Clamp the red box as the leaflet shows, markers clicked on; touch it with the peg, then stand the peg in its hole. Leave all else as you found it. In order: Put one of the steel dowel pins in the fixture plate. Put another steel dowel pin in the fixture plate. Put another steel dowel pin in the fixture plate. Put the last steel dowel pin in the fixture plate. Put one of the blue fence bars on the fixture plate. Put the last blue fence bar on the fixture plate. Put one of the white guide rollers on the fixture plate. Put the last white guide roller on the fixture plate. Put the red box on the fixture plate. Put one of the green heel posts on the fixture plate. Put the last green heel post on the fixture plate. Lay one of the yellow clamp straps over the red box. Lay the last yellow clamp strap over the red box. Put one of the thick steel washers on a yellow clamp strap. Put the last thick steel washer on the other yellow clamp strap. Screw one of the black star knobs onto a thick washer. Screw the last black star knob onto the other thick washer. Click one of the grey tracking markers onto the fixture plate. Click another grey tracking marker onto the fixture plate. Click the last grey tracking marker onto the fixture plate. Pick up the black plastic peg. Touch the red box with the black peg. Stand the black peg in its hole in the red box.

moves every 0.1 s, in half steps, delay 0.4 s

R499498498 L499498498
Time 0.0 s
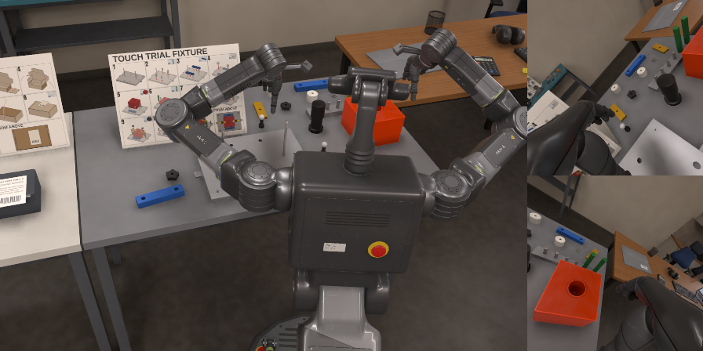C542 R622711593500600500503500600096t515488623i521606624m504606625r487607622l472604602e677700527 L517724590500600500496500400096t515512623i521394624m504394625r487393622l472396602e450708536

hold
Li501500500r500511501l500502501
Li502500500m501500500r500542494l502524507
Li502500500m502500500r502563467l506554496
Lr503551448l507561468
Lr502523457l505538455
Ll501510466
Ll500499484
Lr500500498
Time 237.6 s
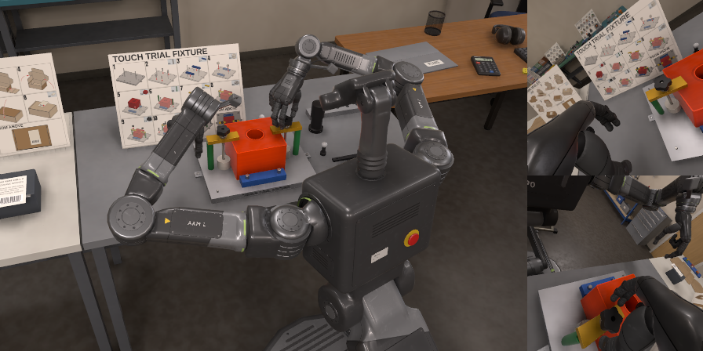C542 R527729572500600500440500420056t515512625i524582626m506582625r490540566l479539560e612701581 L461718521500600500552500415055t515488624i524418626m506419626r490460566l479461559e440700436

Rt500504500i500496500m500496500
Rt500505500i500495500m500495500
Rt500505500i500495500m500495500
Rt500505500i500495500m501495500
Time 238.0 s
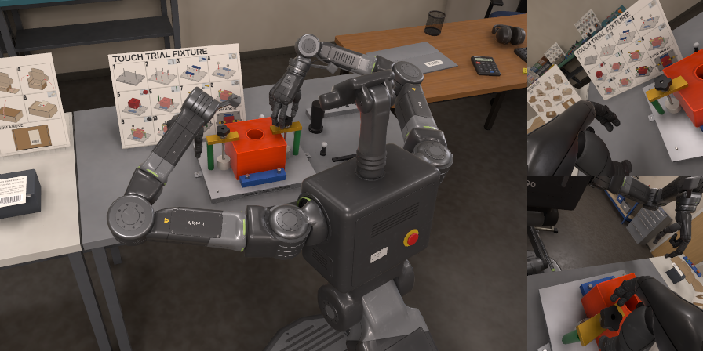C542 R527729572500600500440500420056t515511625i524582626m506582625r490540566l479539560e612700581 L461718521500600500552500415055t515488624i524418626m506419626r490460566l479461559e440700436

Rt500504500i500494500m501495500
Rt500504500i500494500m500495500
Rt500505500i500494500m500494500
Rt500505500i500499500m500494500
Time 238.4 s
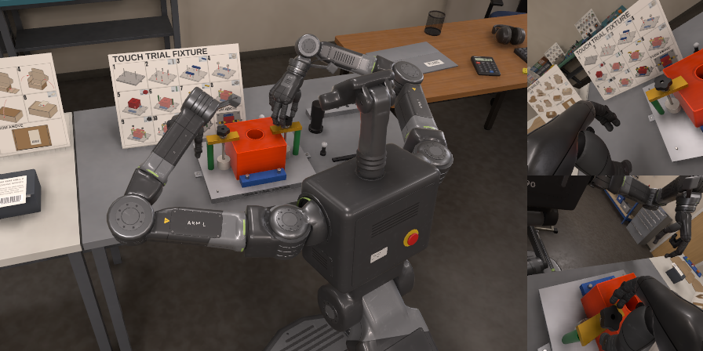C542 R527730572500600500440500420045t515517625i524576626m506576626r490540566l479539560e612700581 L461718521500600500552500415055t515488624i524418626m506419626r490460566l479461559e440700436

Rt500502499i500497499m500498499
Rt501515496i499491498m499493497r500500499l500500499
Rt502528491i498485496m499487495r500500497l501500497
Rt503535487i498481494m499483493
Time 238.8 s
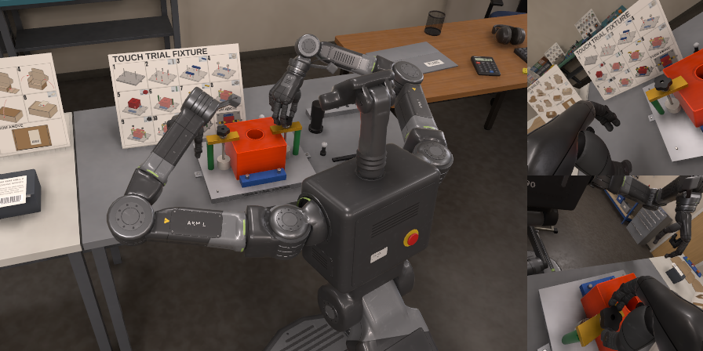C542 R527729572500600500440500420035t515521625i524571626m507571626r490540566l479539560e612700581 L461718521500600500552500415055t515488624i524418626m506419626r490460566l479461559e440700436

Rt503534488r500500497l501501497
Rm500482493r500500497l501500498
R502496499501512502500l500500498e511490500
R502498499500544500500r500500497l500500498
R502498499500576500500
R502496499500594500500r500501497l500501498e570472491
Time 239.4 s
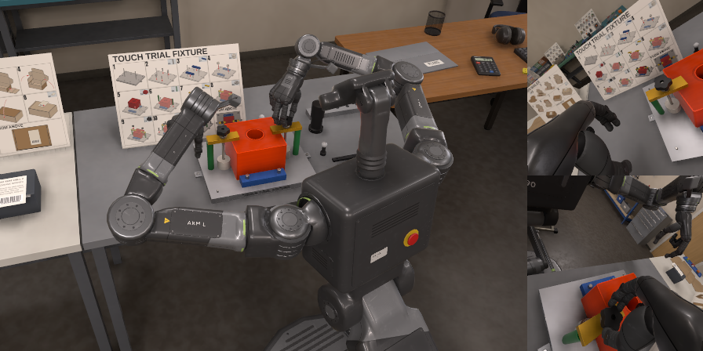C542 R527730572500600500440500420032t515523624i525569625m506570625r490540562l479540556e612700581 L461718521500600500552500415055t515488624i524418626m506419626r490460566l479461559e440700436

R503498501501598502500t507534487i496483495l500501498
R501498502501596502500
R501496502501598502500t511534488r500501498l500501498
R502496504500598500500e512442482
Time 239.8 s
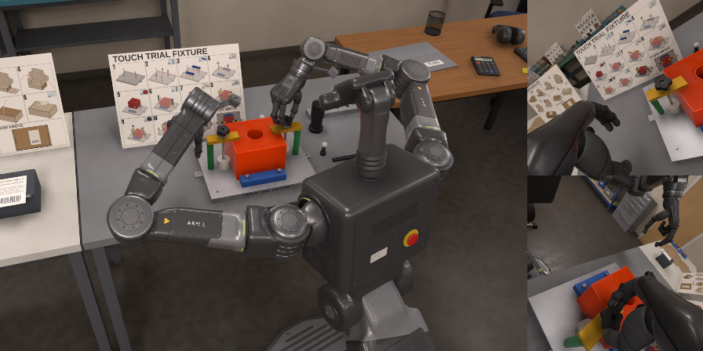C542 R527730572500600500416500445032t512523624i525568625m507571625r490540559l479540554e622697581 L461718521500600500552500415055t515488624i524418626m506419626r490460566l479461559e440700436

R502496504500592500500t514534488m498481493r499501499
R504496505503570501500t516535487r499502499
R504496505503550501500
R504496505502540499500t519535487
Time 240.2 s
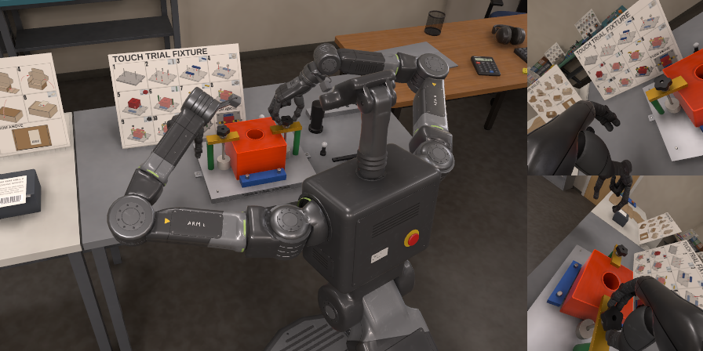C542 R527730571500600500400500507031t508523624i525567625m507571625r490541557l478541551e629688578 L461718521500600500552500415055t515488624i524418626m506419626r490460566l479461559e440700436

R504496505499538498500
R504498498500498500500t521535487i496484495
hold
R504498500t522535487
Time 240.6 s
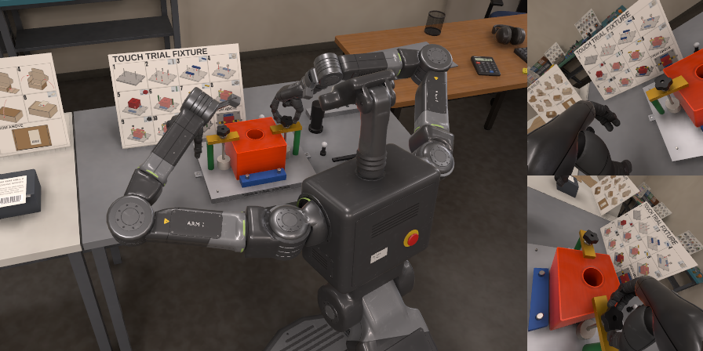C542 R527730571499600500412499548030t506524623i526567625m506571625r490543556l478542551e626682576 L460718521500600500552500415055t515488624i524418626m506419626r490460566l479461559e440700436

Rt520535486i495482494
hold
Rt516532489i496483495m499483494 Lt500499500i500501500m500502500
Rt510515497i498492498m500492498 L521502504500504500500t500495500i500505500m500505500
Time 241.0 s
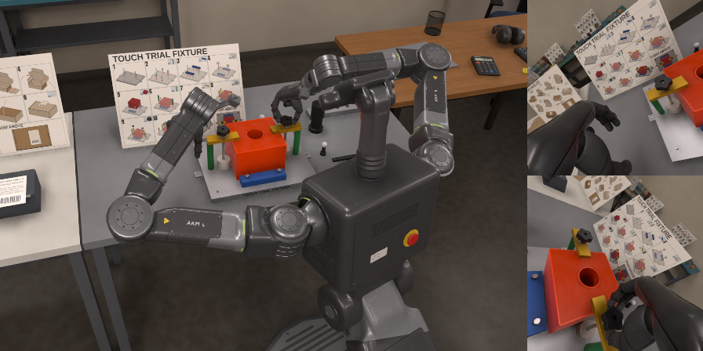C542 R527730571499600500412499548030t509524624i526568625m506571625r490543556l478542551e627683576 L461718522500600500552500415055t515488624i524418626m506419626r490460566l479461559e440700436

R502496499t500499500i501500500m501500500 L549508511500512500500m500505500
Ri500501500m500501500 L586514521500520500500t500495500i500506500m500505500
Rt501499500i500502500m500501500 L611518528500526500500t500499500i500502500m500501500
Rt501499500i500503500m500502500 L625522530500528500500t500490499i499506499m500506499r500500499l500500499
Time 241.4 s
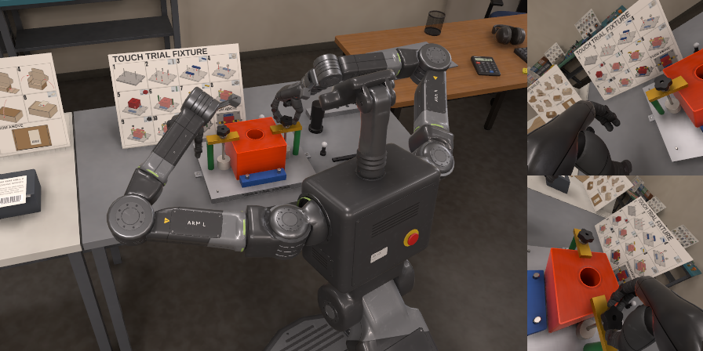C542 R527730571499600500412499548031t509524624i526568625m505571625r490543556l478542551e627683576 L461718521500600500552500415054t515488624i524419626m506420626r490460566l479461559e440700436

R504496498t501497500i500504500m500503500 L629522530500530500500t500498500i500501500m500501500r500499500l500501500e513484588
R504480498t504490500i499510500m500509500r500498504l500499504 L629522530500530500500e517484593
R504456498t505491501i498510500m500509500r500499504l500499503 L629522530500532500500i500498500r500500501l500500501e525488601
R524448509500508500500m500505500r500498507l501498505 L627524529500530500500e533490604
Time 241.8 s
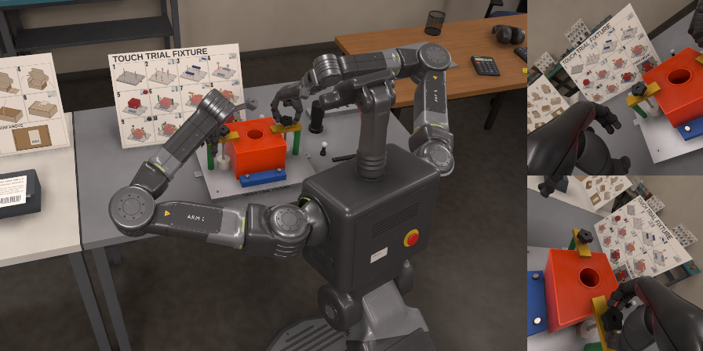C542 R527729571499600500413500549036t508521624i526570625m506573626r490543556l478542551e626683576 L478722526500600500539500408043t515483624i524425626m506425626r490460566l479461559e440699448

R551458521500520500500t503499500r500499504l500500503 L629524530501530497500
R586474536500532500500i499501500m500499500r500500503l500500503e573498483 L629522530502530499500
R609482548500540500500r500500502l500500502e591508478 L629522530500532500500
R620486554500544500500r500500502e595516473 L628522529500530500500
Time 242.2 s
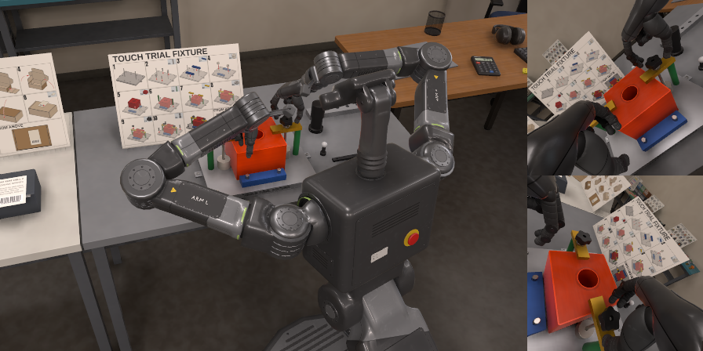C542 R527724571499600500413499550054t513512624i525580625m506582626r490542559l478541554e628680575 L504727532500600500519500402040t515481624i524426626m506426625r490460566l479461560e445696468

R620490554499544498500r500500502l501500501e588524472 L627524529499530498500
R605490545501540497500r500500502l501500501 L627522529501530497500
R586492536501532497500 L627524529502530499500
R553494520501520497500r500499501l500499501 L627524529502532499500
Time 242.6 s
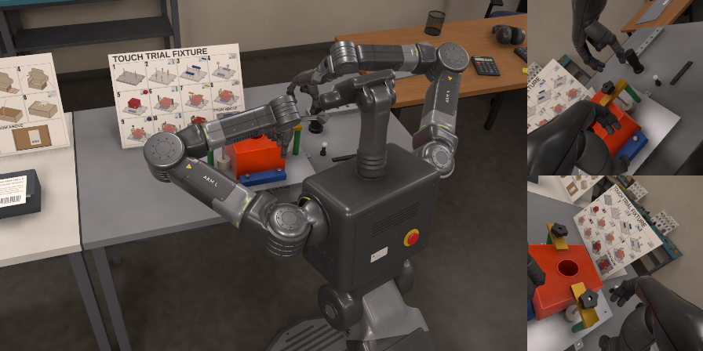C542 R545720579499600500427499568054t515513624i524581625m506582626r490541564l478540557e645682571 L529732538499600499498499400040t515481624i524425625m506426626r490460567l478461560e457695489

R521496508 L624524528502530499500e593512566
L621530527501530497500e590484550
L617540527502530499500e589462537
R498496496500500500500 L590550521502524499500e574480529
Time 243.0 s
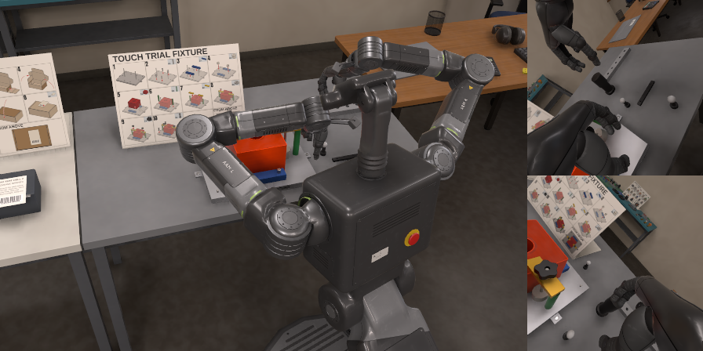C542 R565718588500600500446500584054t515513624i524582625m506582626r490541566l479540559e657686566 L555737545499600499477499403040t515481624i524425625m506426626r490460567l478461560e474697506

L560556513502518499500e549512522
L527542506
R497498497
hold
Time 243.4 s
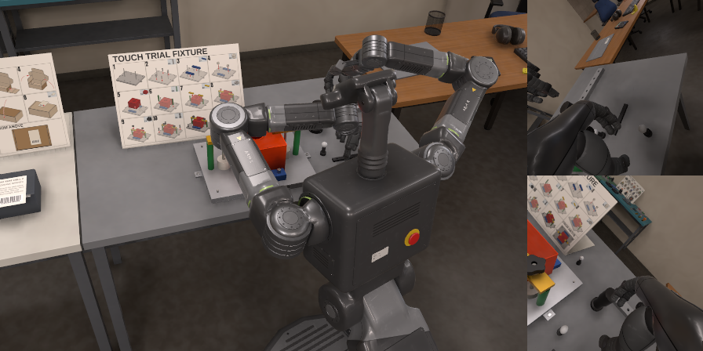C542 R566718589500600500448500585054t515513624i524582625m506582626r490540566l478539559e657686566 L579744550499600499457499410040t515481624i524425625m506426626r490460567l478461560e492693515

hold
L499498498
hold
hold
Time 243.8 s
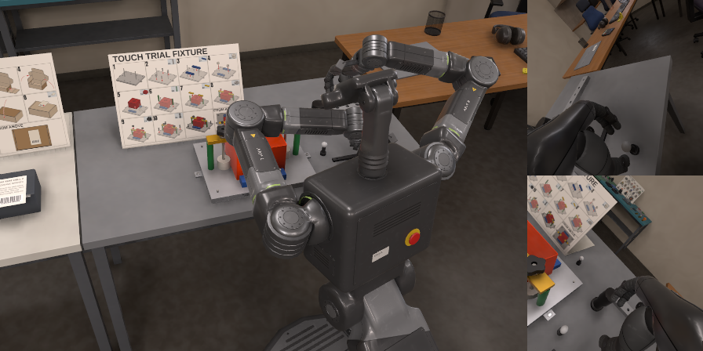C542 R566718589500600500448500585054t515513624i524582625m506582626r490540566l478539559e657686566 L585751552500600500453499412040t515481624i524425625m506426626r490460567l478461560e495696516

R496496495 L497498497
L495498498
hold
hold
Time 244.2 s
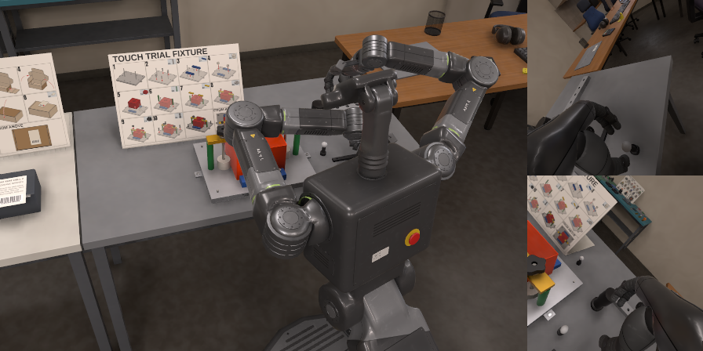C542 R566718589500600500448500585054t515513624i524582625m506582626r490540566l478539559e657686566 L585751552500600500453500412040t515481624i524425625m506426626r490460567l478461560e495696517

hold
L501518497t500496500i500504500m500504500
L501540497t500495500i500505500m500505500
L499554498t500495500i500505500m500506500e501548508
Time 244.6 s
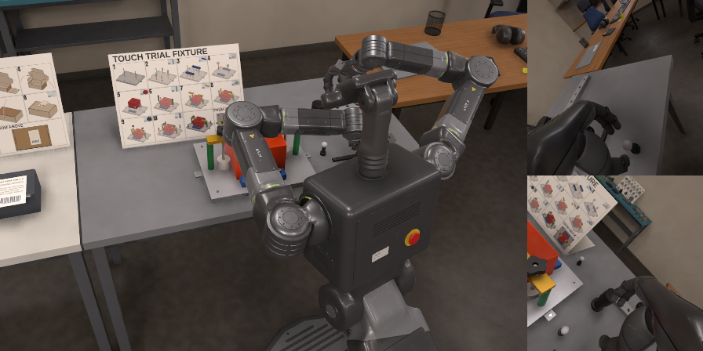C542 R566718589500600500448500585054t515513624i524582625m506582626r490540566l478539559e656686566 L584751552500600500453500412040t515481624i524425625m506426626r490460567l478461560e494696516

L499552498t500496500i500505500m500506500e499564507
L501540497t500496500i500505500m500506500e498560505
L500528496t500496500i500505500m500506500e499544503
Lt500496500i500505500m500506500
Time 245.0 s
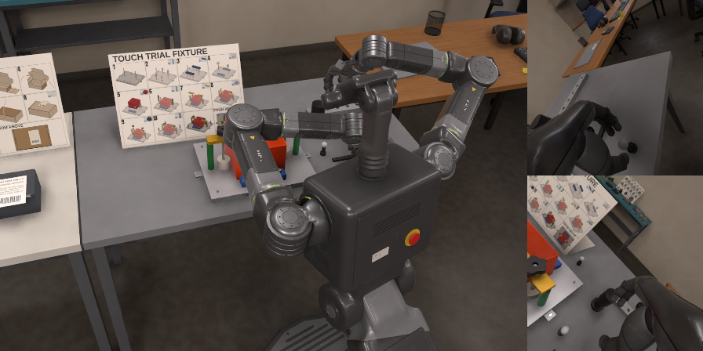C542 R566718589500600500448500585054t515513624i524582625m506582626r490540566l478539559e656686566 L585758552500600500453500412031t515476624i524430625m506431626r490460567l478461560e495701517

L498504496t499496500i500505500m500506500
Lt499496500i500505500m500506500
L499498498t500496500i500505500m500506500
Lt500495500i500506500m500506500
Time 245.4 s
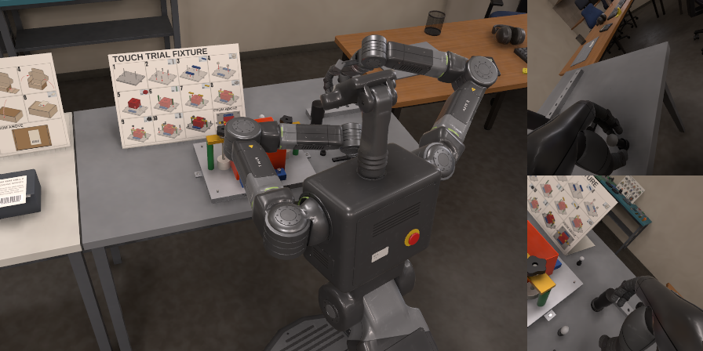C542 R566718589500600500448500585054t515513624i524582625m506582626r490540566l478539559e656686566 L585765552500600500453500412020t516472624i524436625m506438626r490460567l478461560e494710518

Lt500495500i500506500m500506500
Lt500499500i500506500m500502500
Lt500497499i500501499m500502498
Lt501491497i499502498m499504497r500500498l501500499
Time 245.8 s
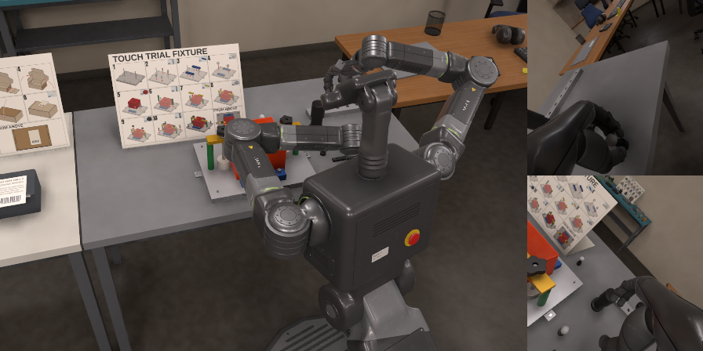C542 R566718589500600500448500585054t515513624i524582625m506582626r490540566l478539559e656686566 L585765552500600500453500412009t515467625i524442626m506445626r490460567l478461560e494710518

Lt501486496i499503498m499506497r500500497l501500497
Lt501486496i499505498m499507497r500500497
Li499506498r500500497l501500497
Lt500493498i499504499m500506498r500500497l501500497
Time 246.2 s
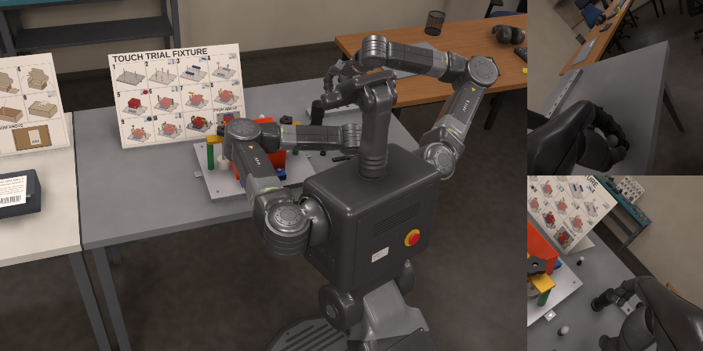C542 R566718589500600500448500585054t515513624i524582625m506582626r490540566l478539559e656686566 L585765552500600500453500412005t515466625i524446625m506447625r490460566l479461560e494710518

Lm500506497r500500497
Lr500500497l500500498
L499484498r500500497l500500498
L497458497
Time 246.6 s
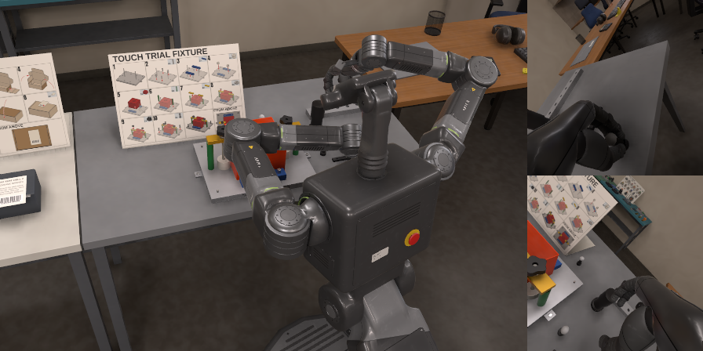C542 R566718589500600500448500585054t515513624i524582625m506582626r490540566l478539559e656686566 L585765552500600500453500412003t516464624i524446625m506447626r490460562l479461556e494710518

L482428495502498499500t499492498m500505498r500499498l500499498
L462406488502496499500e466444482
L443396484500494500500e452428471
L428396481500494500500t499490497m500506497r500499499l500499499e444430461
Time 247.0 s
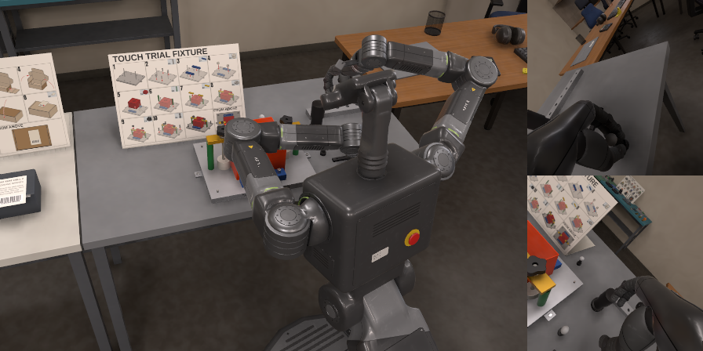C542 R566718589500600500448500585054t515513624i524582625m506582626r490540566l478539559e656686566 L584761552500600500453500412003t516465624i524446625m506447626r490460559l479461553e494709518

L414410479500492500500t499489496i499504498e429452453
L397434475500492500500t499488496i499505498m499507496r499499499l500499499e415472441
L384458470500492500500r499499499e406488430
L377480469500492500500
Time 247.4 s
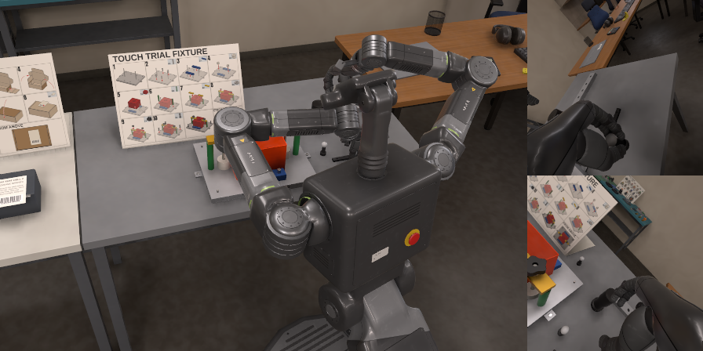C542 R566718589500600500448500585054t515513624i524582625m506582626r490540566l478539559e656686566 L575742550500600501456501410004t515465625i524446625m506447626r490459557l479460552e485696512

L376494467500492500500r500498499
L374498468500492500500
L376498467500494500500
L377500469500494500500e427526390
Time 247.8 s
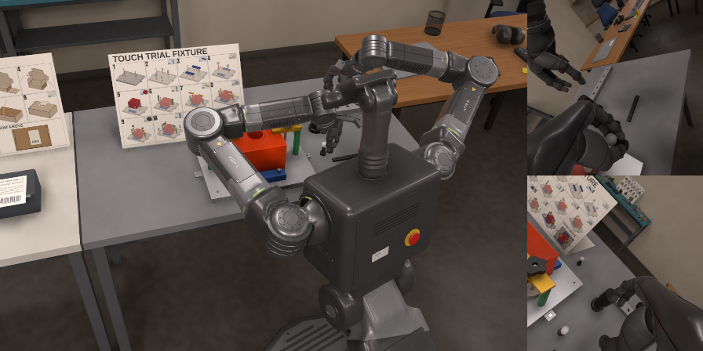C542 R566718589500600500448500585054t515513624i524582625m506582626r490540566l478539559e656686566 L553733545501600501461502408003t515465624i524447625m506447625r490458556l478459551e467693499

L375498470500492500500t499490497i499503499m500506497e438520383
L375498470501492502500t499492497i499502499m500505497
L374498468501492502500
L376500467500494500500i499503499
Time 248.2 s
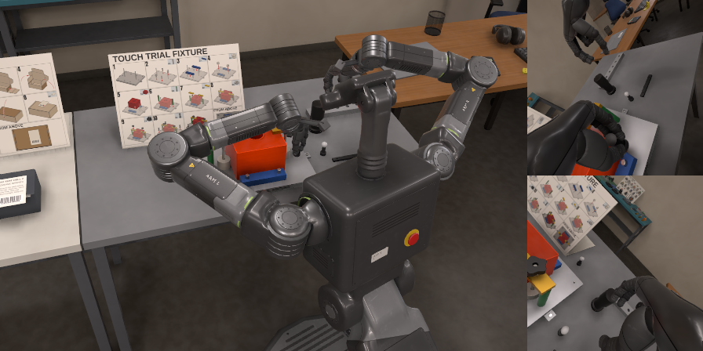C542 R566718589500600500448500585054t515513624i524582625m506582626r490540566l478539559e657686566 L528733539501600502465502406003t515465624i524447625m505447625r490457556l478459551e449699479

L380510470500492500500
L382528471500492500500
L397556473500492500500
L414582479500492500500
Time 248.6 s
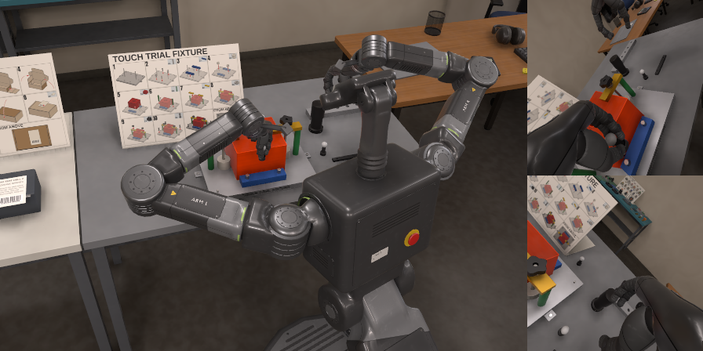C542 R566718589500600500448500585054t515513624i524582625m506582626r490540566l478539559e657686566 L503733533501600503470503405003t515465624i523446625m506447625r490457556l478459551e440704455

L441590485501494502500e503528442
L465582489501496502500
L486556493t499491497
L497526497
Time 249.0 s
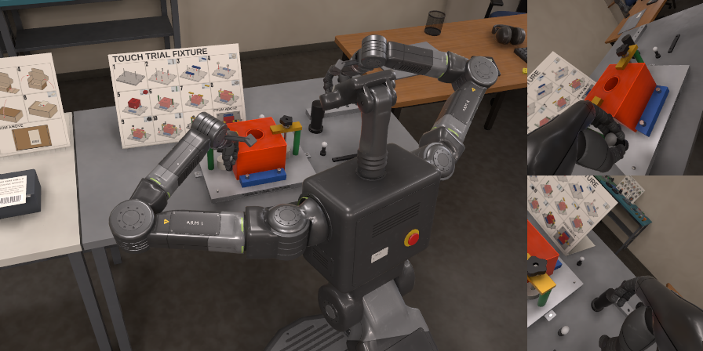C542 R566718588500600500448500585054t515513624i524582625m506582626r490540566l478539559e657686566 L482743528501600503476503403003t515465624i523446625m506447625r490457556l478459551e439711436

hold
L502498499m500506497
hold
hold
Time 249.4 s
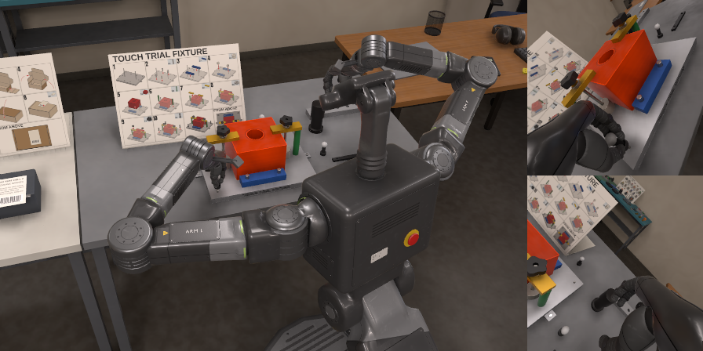C542 R566718589500600500448500585054t515513624i524582625m506582626r490540566l478539559e656686566 L477756527501600503477503403003t515465624i523446625m506447625r490457556l478459551e439715431

L502498499503500497500
L502500499
L502502499503500497500
hold
L501504497
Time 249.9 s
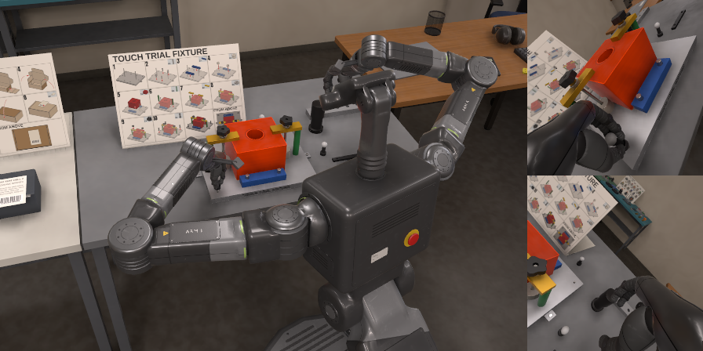C542 R566718589500600500448500585054t515513624i524582625m506582626r490540566l478539559e656686566 L477756527501600504477504403003t515465624i523446625m506447625r490457556l478459551e439715431

L501508497
L501510497
L502510499
L502510499
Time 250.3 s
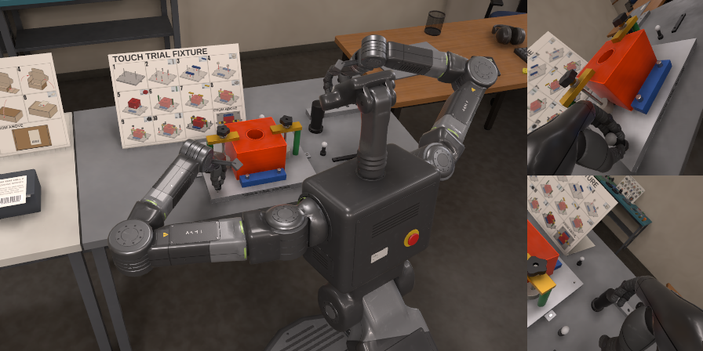C542 R566718589500600500448500585054t515513624i524582625m506582626r490540566l478539559e656686566 L477756528503600505477506403003t515465624i523446625m506447625r490457556l478459551e439715430

L502508499
hold
hold
Lt499490497i499504498
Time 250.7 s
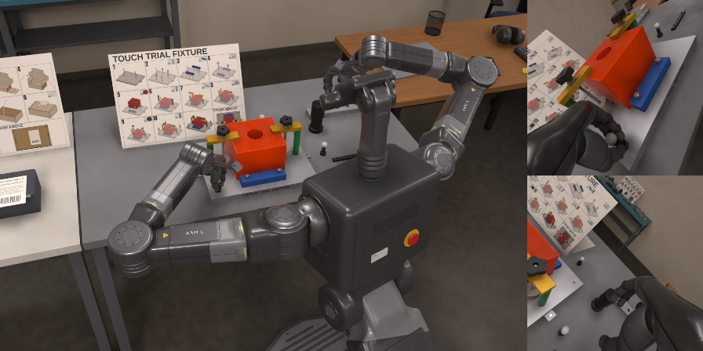C542 R566718588500600500448500585054t515513624i524582625m506582626r490540566l478539559e656686566 L477759527503600505477505403003t515465624i523446625m506447625r490457556l478459551e440716430

L502502499m500507497
L502508499t499489497
L501512497
L503516497t499488496
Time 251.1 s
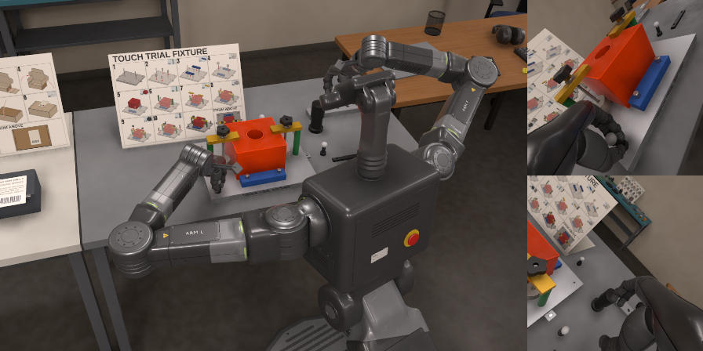C542 R566718588500600500448500585054t515513624i524582625m506582626r490540566l478539559e656686566 L477759527503600505477506403003t515465624i523447625m506447625r490457556l478459551e440716430

Lt499487496
L503516497
hold
L503516497
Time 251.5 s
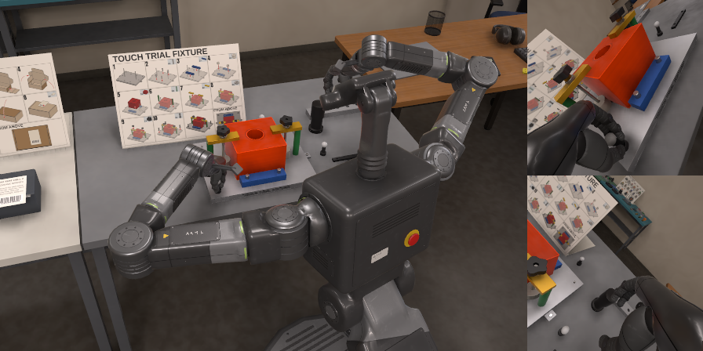C542 R566718588500600500448500585054t515513624i524582625m506582626r490540566l478539559e656686566 L477760528502600506477507403003t514465624i523447624m506447625r490457556l478459551e440717429

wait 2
L503514497
L503508497
L503502497
L503498497
L503494497
hold
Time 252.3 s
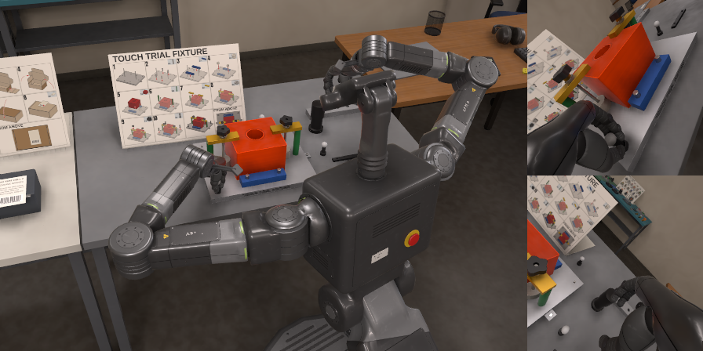C542 R566718588500600500448500585054t515513624i524582625m506582626r490540566l478539559e656686566 L477760528502600506477506403003t514465624i523447624m506447625r490457556l478459551e440717429

hold
R482508508t500502500i500498500m500498499 L504494498t499490497m500506497
R458520519t500505500i500495500m500494499 Lt500496499i500502500m500503499
R431536532m500495500 Lt500501500i500499500m500500499
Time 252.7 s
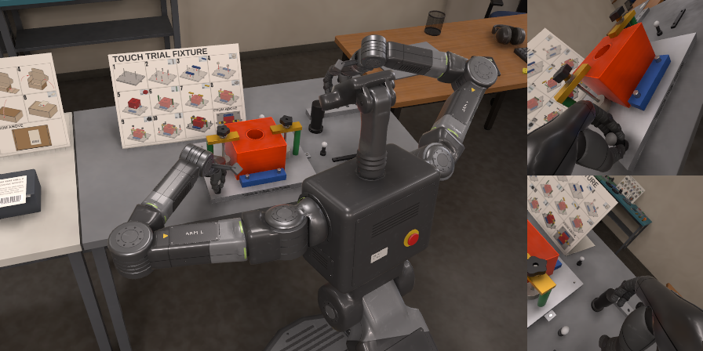C542 R566718589500600500448500585054t515513624i524582625m506582626r490540566l478539559e656686566 L477760527503600505477505403003t515465624i523446625m506447626r490457556l478459551e440717429

R415544540t500504500i500495500m500495500e422488532 Lt500501500m500499500
R406550546t500503500i500498500m500499500e413490532 Lt500502500i500498500m500498500
R405548546t501514498i499493499m500494498r500501498l501500499 L504490498t500502500i500498500m500498500
R403550547t500501500i500499500m500499500r500501500l501500500 L502470499t500504500i500495500m500495500
R403550547t501512498i500493499m500493499r500500498l500500499 L502446499t500509500i500489500m500486499r500500503l501502503
